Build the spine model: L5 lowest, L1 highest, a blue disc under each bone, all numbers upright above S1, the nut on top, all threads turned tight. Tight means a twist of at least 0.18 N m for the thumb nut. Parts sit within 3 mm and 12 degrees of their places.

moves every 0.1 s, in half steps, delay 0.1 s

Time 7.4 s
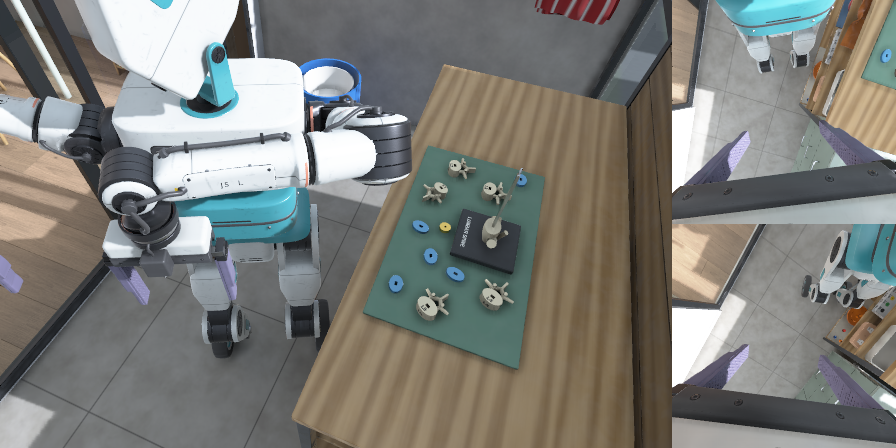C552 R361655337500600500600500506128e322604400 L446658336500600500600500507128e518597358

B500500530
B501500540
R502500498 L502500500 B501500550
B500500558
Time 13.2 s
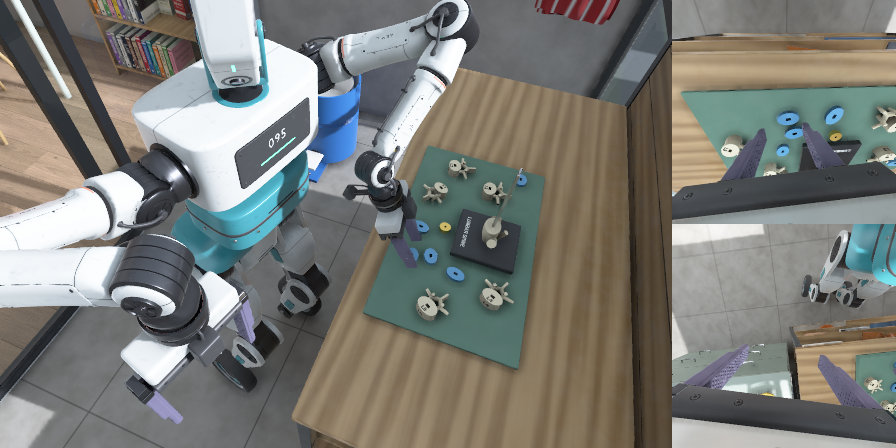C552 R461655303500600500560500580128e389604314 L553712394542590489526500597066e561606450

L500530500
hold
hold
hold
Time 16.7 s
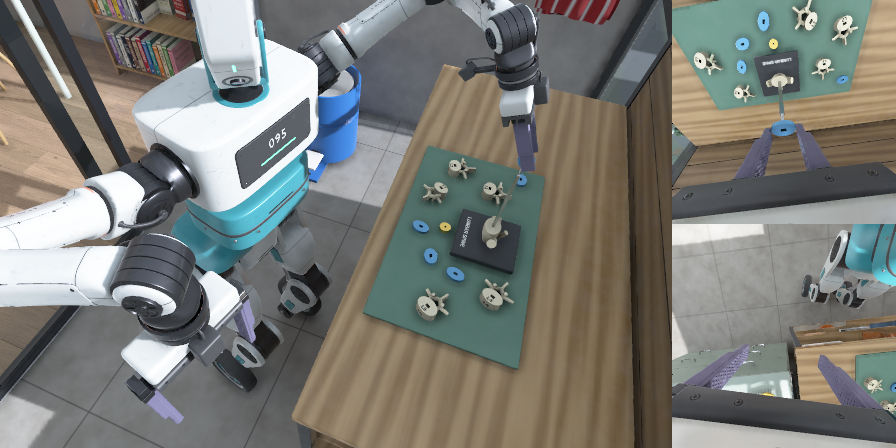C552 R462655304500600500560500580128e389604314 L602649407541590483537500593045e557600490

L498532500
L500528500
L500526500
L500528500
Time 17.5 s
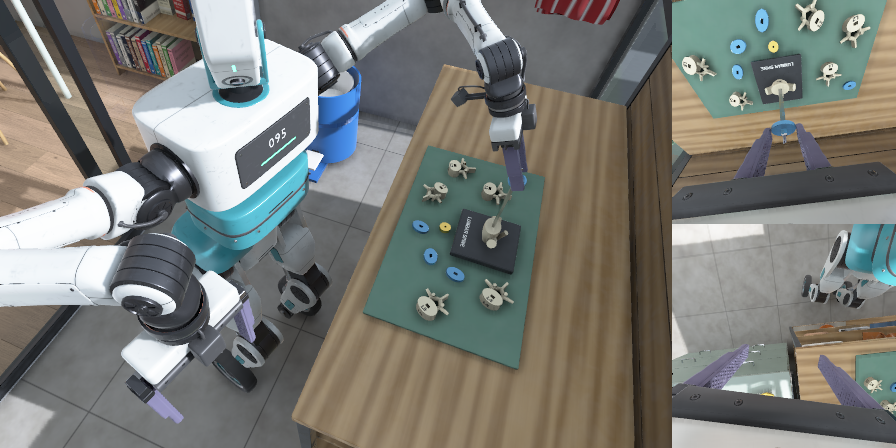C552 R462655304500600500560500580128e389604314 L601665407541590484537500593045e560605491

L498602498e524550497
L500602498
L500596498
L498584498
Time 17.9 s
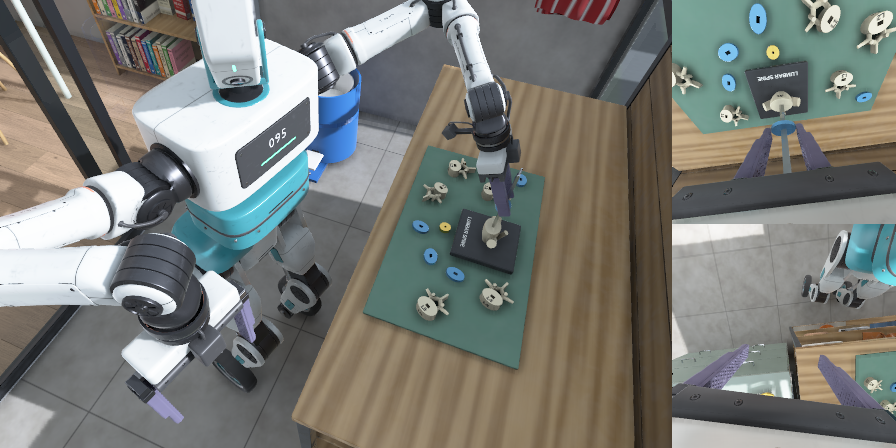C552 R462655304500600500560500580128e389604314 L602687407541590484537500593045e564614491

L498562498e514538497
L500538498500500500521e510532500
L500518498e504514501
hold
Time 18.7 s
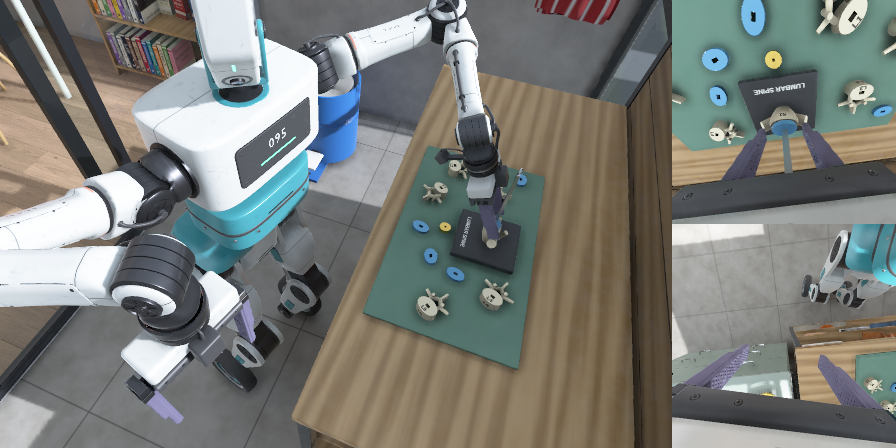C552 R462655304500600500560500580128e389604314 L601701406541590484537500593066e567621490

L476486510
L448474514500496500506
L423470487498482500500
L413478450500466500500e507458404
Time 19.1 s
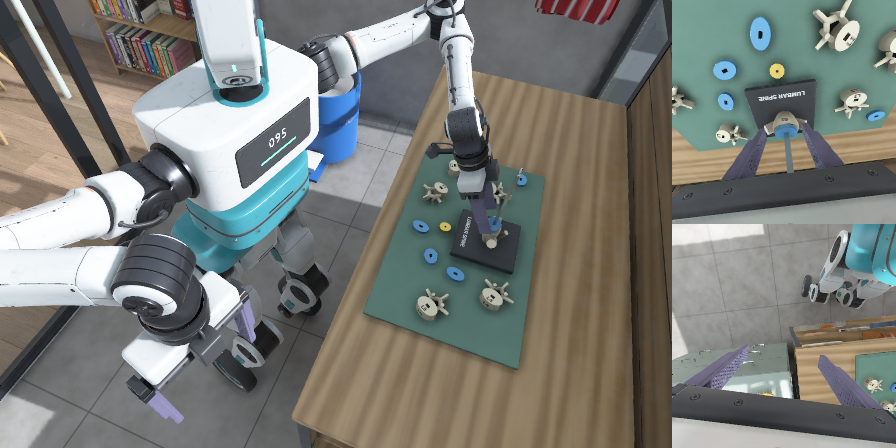C552 R462655304500600500560500580128e389604314 L594698408541590485534500594066e566620492

L418490416502452498500e506458345
L428498397502444498500e491470315
L431504393500442498500e472488314
L430504391500442498500e457508325
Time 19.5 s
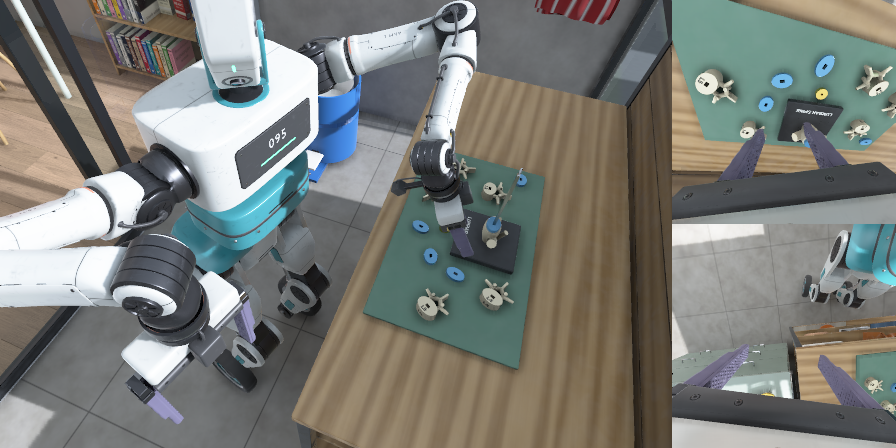C552 R462655303500600500560500580128e389604314 L577696390545589501498499600072e566613463

L428508389500444498500e440524335
L429514393500448498500e425530351
L441536413497458497500e432546382
L457556438497470497500e446554416
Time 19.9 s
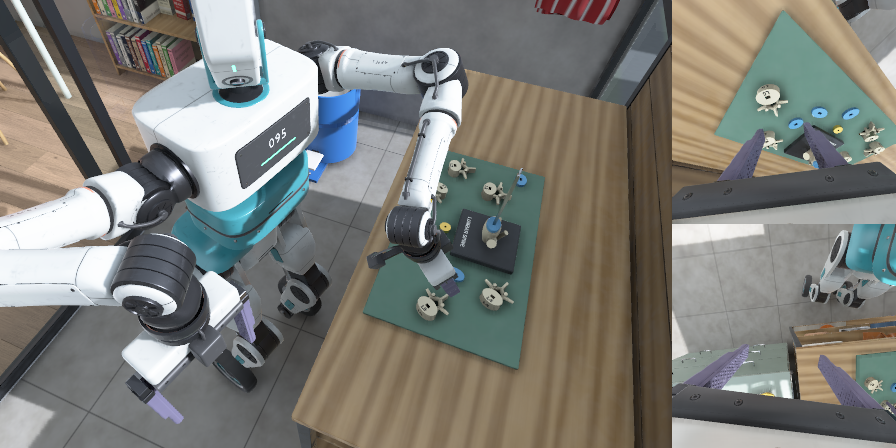C552 R462655303500600500560500580128e389604314 L561698367542588520458499591072e553617426

L480558468498484498500
L495544487498494500500
L501524496
L502508500
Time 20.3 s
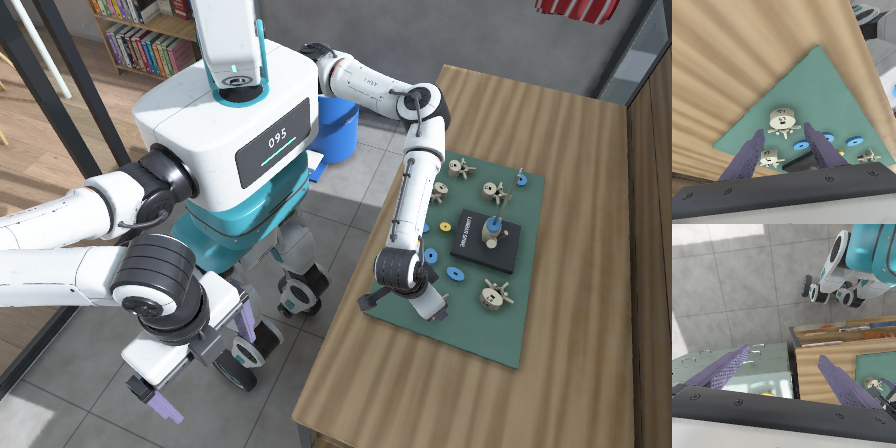C552 R462655304500600500560500580128e389604314 L557709361540588525448499585072e545627414

hold
hold
L500520500
L500538498
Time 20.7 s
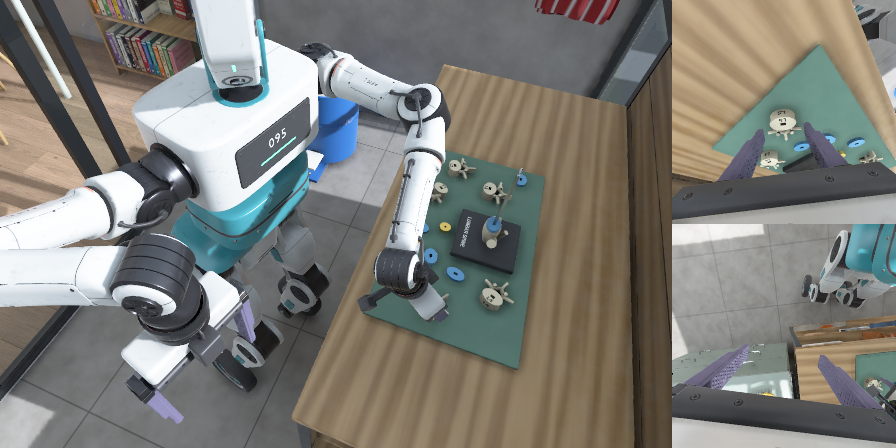C552 R462655304500600500560500580128e389604314 L557710361540588524448500585072e546627414

L500542498
L502532500
L500518502
L500506500
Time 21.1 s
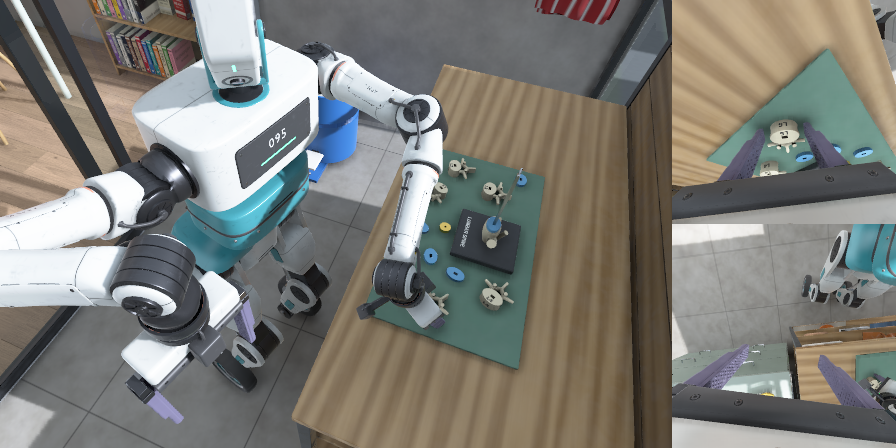C552 R462655304500600500560500580128e389604314 L557718361540588525448500585072e546632413

hold
hold
L500500500500500500473
hold
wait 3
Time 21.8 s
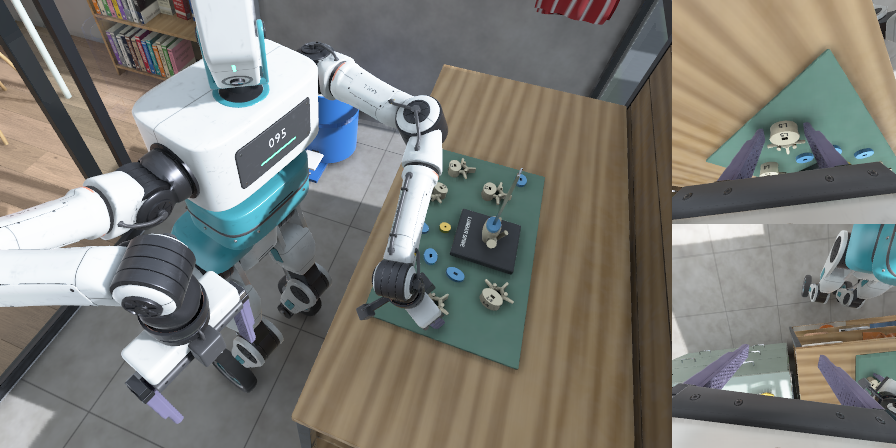C552 R462655304500600500560500580128e389604314 L557718360540588524448500585062e546632413

hold
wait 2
L502472502
L505442505500504500500
L518414518500512500500e520438534
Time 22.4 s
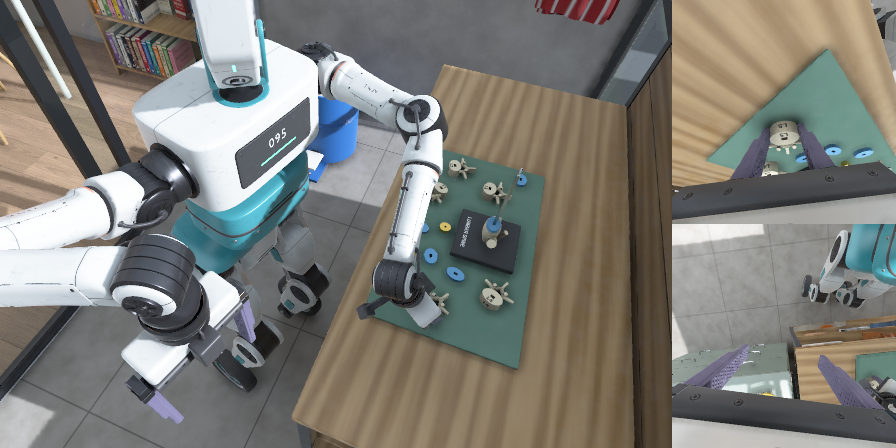C552 R462655303500600500560500580128e389604314 L557716361540588524448500586051e546631413

L532398532500522500500e531424557
L544392541500528502500e538422578
L550396548500532502500e539432590
L552396550500534502500e534440595
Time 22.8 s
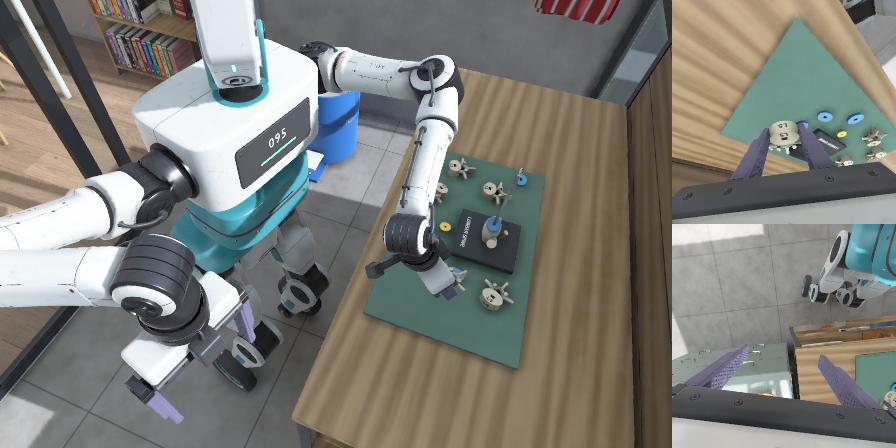C552 R462655304500600500560500580128e389604314 L564695366543588517462501592051e552616425

L552396548502534502500e526448597
L550398548502534502500e520458596
L550400550500534502500e514466599
L556404557500536500500e513476602
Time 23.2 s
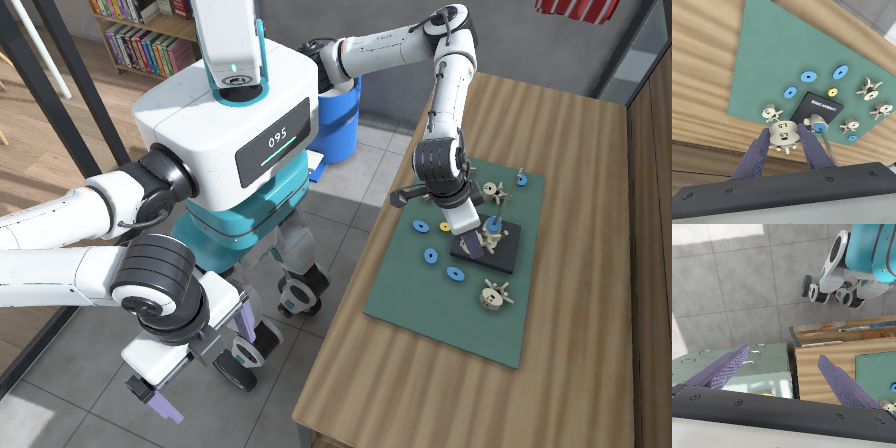C552 R462655304500600500560500580128e389604314 L575672377545589505487501599051e559605447

L559410563502536500500e511486602
L563426572502538502500e509500605
L565442578502538502500e506514607
L562466576502534500500e505524595
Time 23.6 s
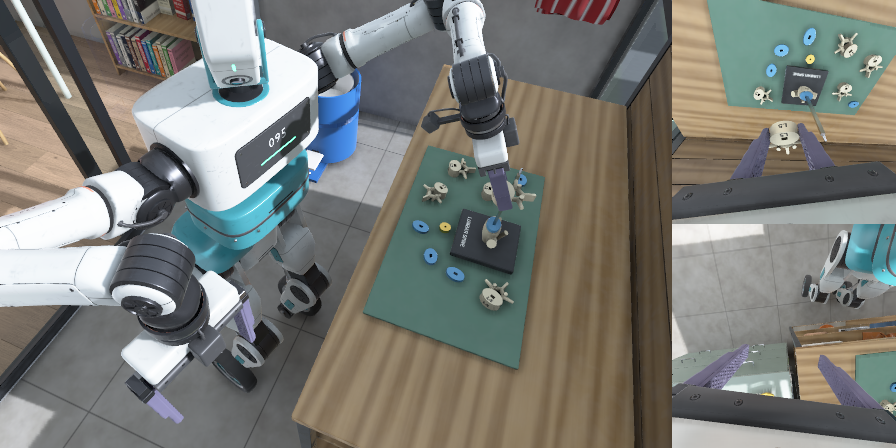C552 R462655304500600500560500580128e389604314 L587653391544590493515501599051e562602470

L554484568502526500500e502526580
L540498550502518500500
L524502534500512500500
L512502516
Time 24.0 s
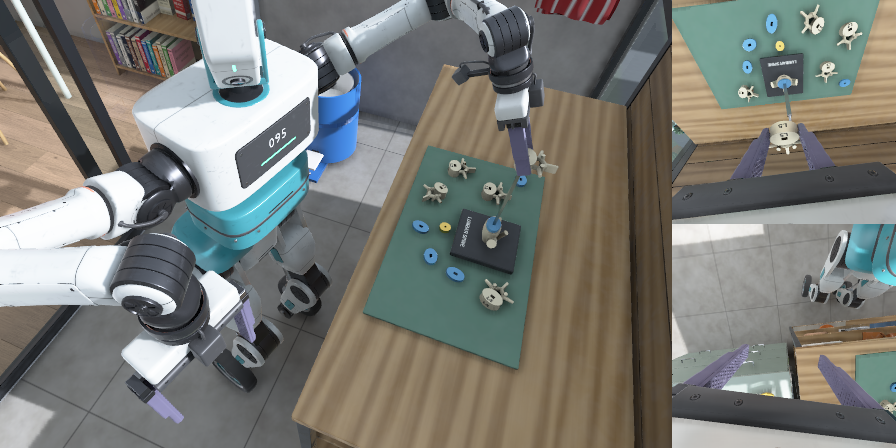C552 R462655304500600500560500580128e389604314 L599649405541590484535500594051e562607488

hold
hold
hold
L498516500502500500507
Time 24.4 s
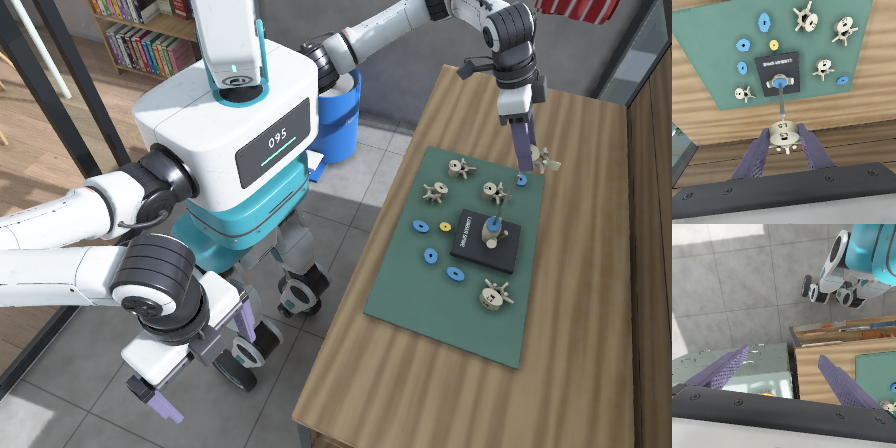C552 R462655304500600500560500580128e389604314 L601649407541590483538500593051e562609490

L498530500
L500534500
L500528500
L500524500
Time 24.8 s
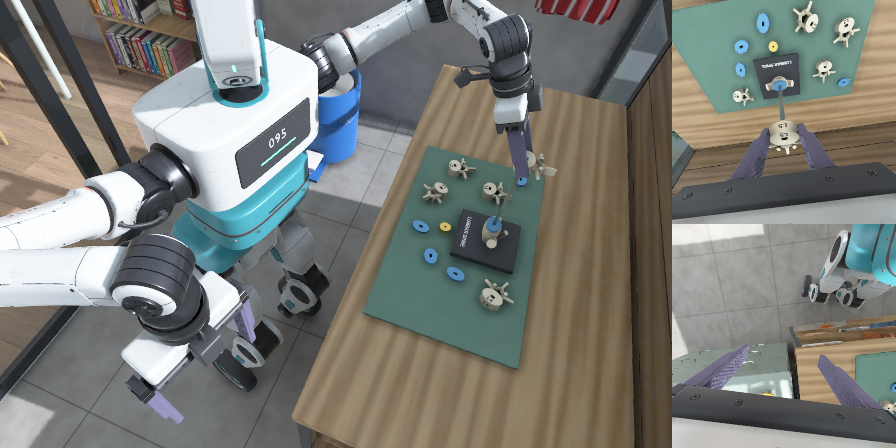C552 R462655304500600500560500580128e389604314 L601654407541590484538499593051e563610490

L500526500
L500540500
L500556500
L500576500e506522509
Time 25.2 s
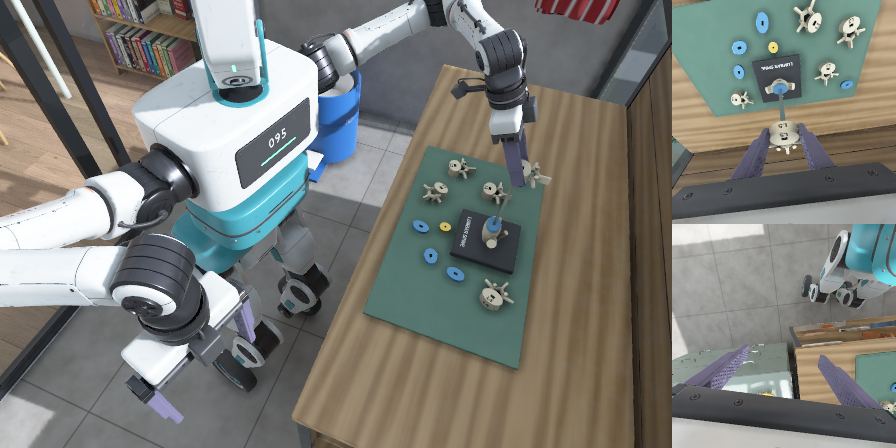C552 R462655304500600500560500580128e389604314 L600661407541590484538500593051e564613491

L500590500e506524509
L500598500498500500500
L500598500
L500592500
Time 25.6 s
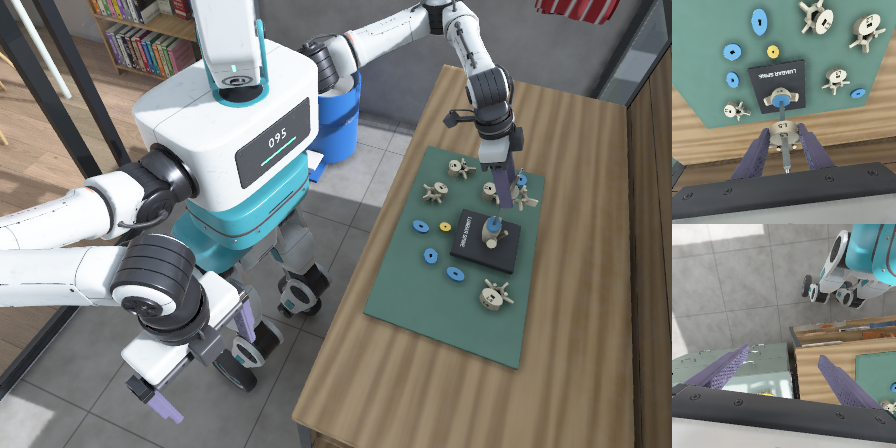C552 R462655304500600500560500580128e389604314 L601679407541590484537500593051e566619493

L498582500
L498560498e505514495
L500536500500500500521
L500514500
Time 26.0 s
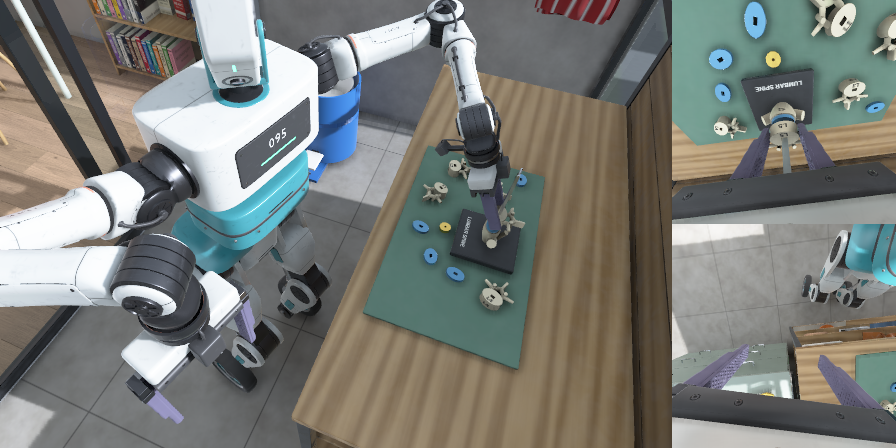C552 R462655304500600500560500580128e389604314 L600697407541590483537500593051e567625492

hold
hold
L500500500
hold
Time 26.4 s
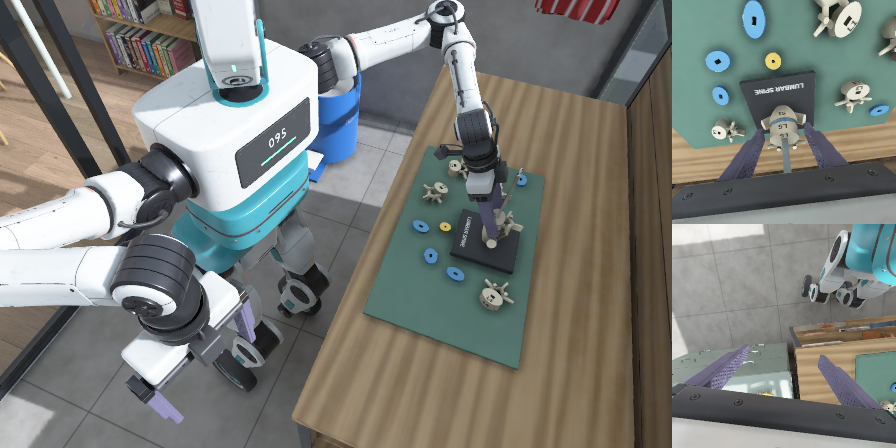C552 R462655304500600500560500580128e389604314 L600699407541590483537500593072e568626492

hold
L477486509
L457476526500500500497
L463476562
L489488597500498502500
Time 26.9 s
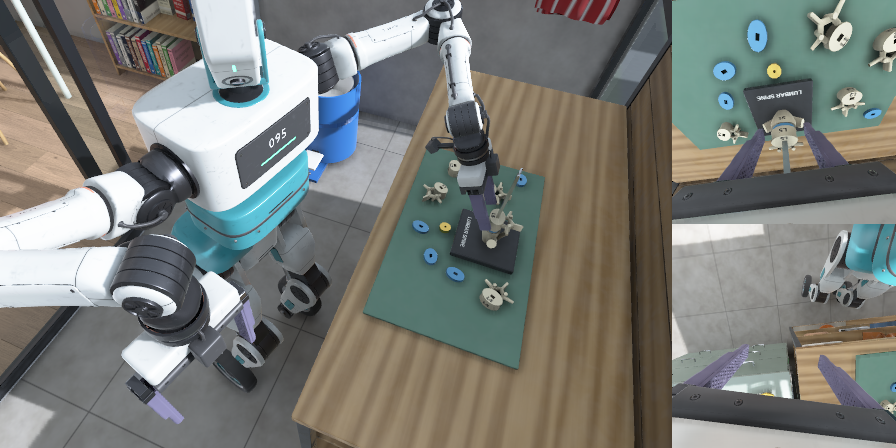C552 R462655303500600500560500580128e389604314 L595696411541590483538500593072e567625495

L524504614500498502497
L551516616
L568520610502496502500
L582518600
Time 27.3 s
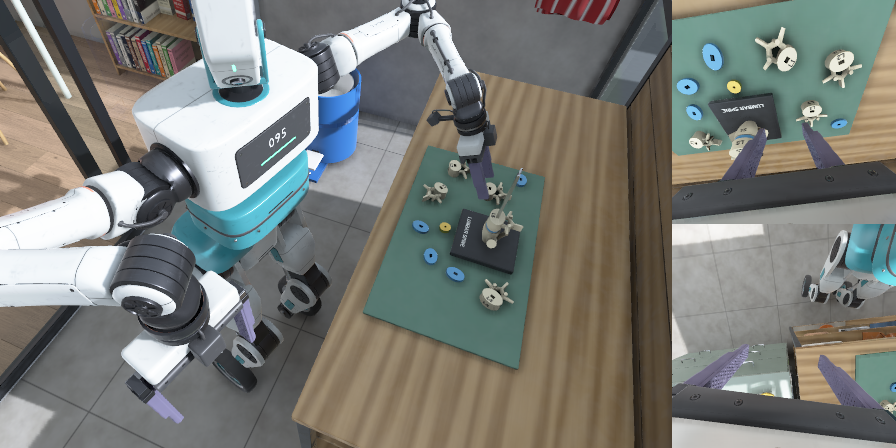C552 R462655304500600500560500580128e389604314 L601697435541590483537501593066e556633517

L597516587502494500500
L609516574
L614524558500494498500e509492486
L607538548500494498500
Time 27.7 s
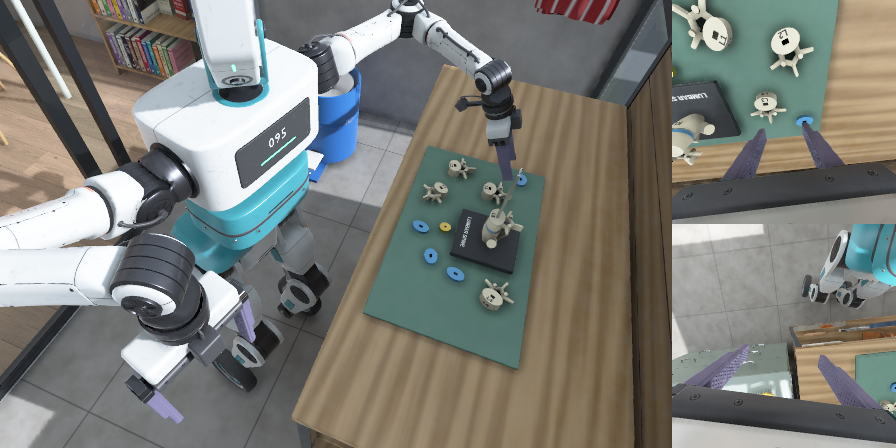C552 R462655304500600500560500580128e389604314 L623701453541590485533501594066e551638524

L578558530502496498500
L542576515502496500500
L517568504
L504546499
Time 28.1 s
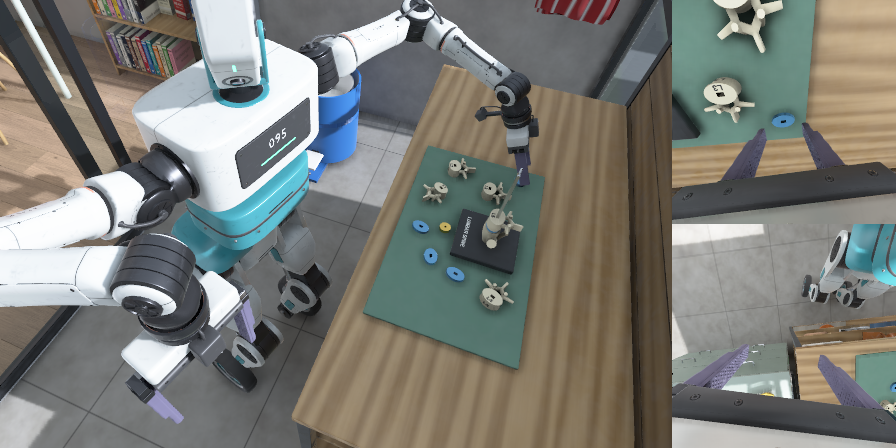C552 R462655304500600500560500580128e389604314 L637714459541590487530500595066e556637519

L500522498
hold
hold
hold
L500500498500500500472
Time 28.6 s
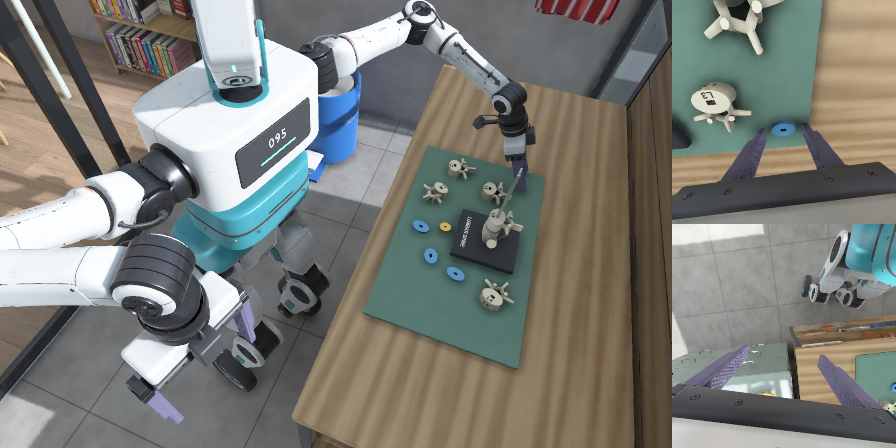C552 R462655304500600500560500580128e389604314 L637718459541590487530500595066e557638517

hold
hold
hold
hold
hold
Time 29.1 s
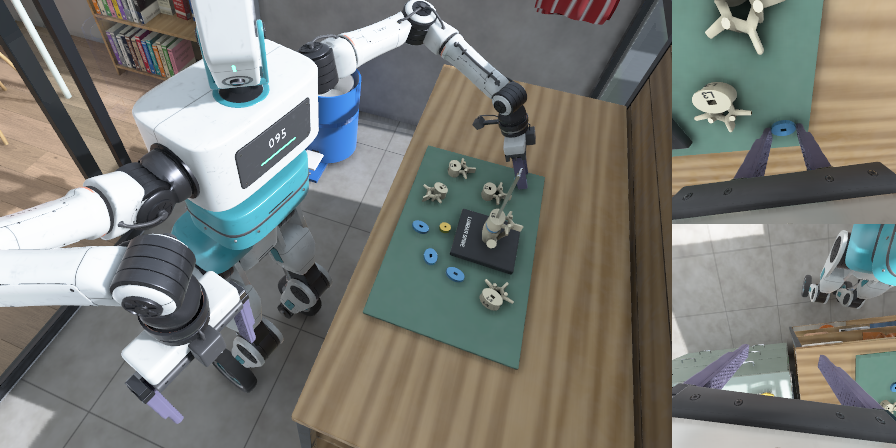C552 R462655304500600500560500580128e389604314 L637718459541590487530500595045e557638517

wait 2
L498468498
L494432493
L484400473500502500500
L471384455500504500500e501474496
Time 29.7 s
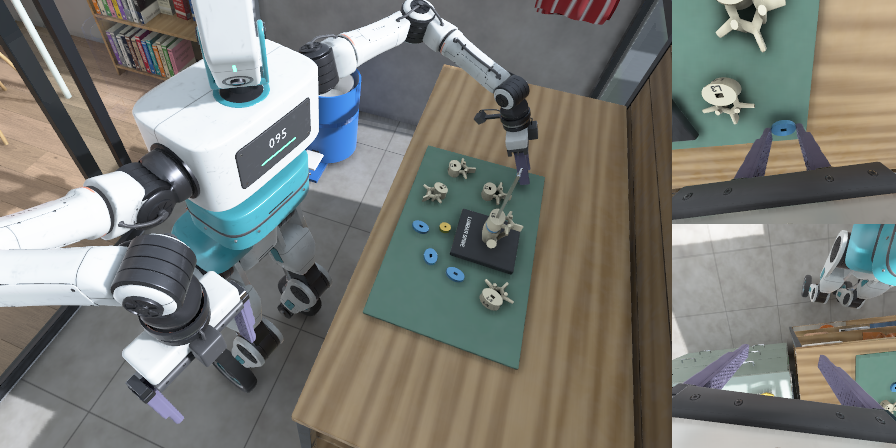C552 R462655304500600500560500580128e389604314 L637711458542590487530500595045e556637518

L464378442e507466486
L461380437500502500500e513464477
L461382435500504500500e516462470
L459382435500504502500e516452462
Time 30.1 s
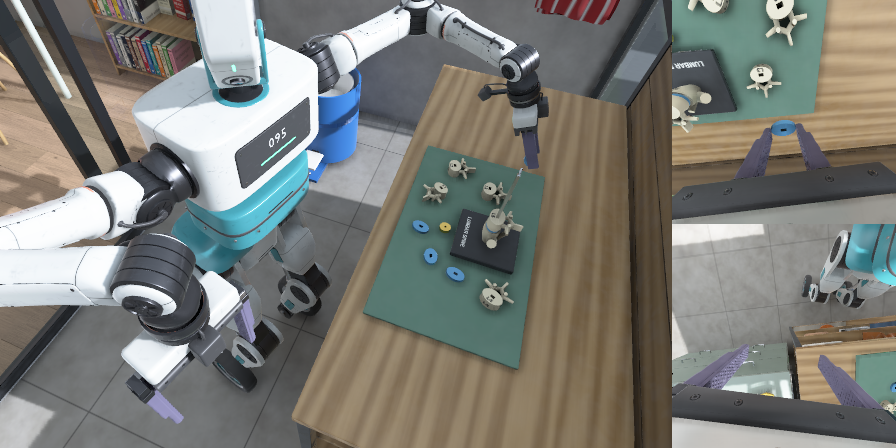C552 R462655304500600500560500580128e389604314 L630686447542590486532500595045e557631516

L456386432500504502500e516444453
L453392427500504500500
L444406416500504500500
L436424408500504500500
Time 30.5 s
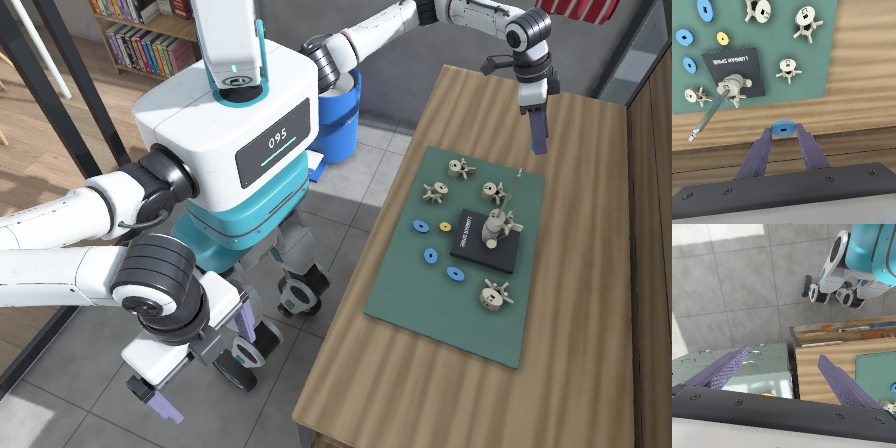C552 R462655304500600500560500580128e389604314 L620661432541590485535500594045e560620507

L434452406e508450437
L438476414500502500500e503458442
L453492435
L468502458498502500500
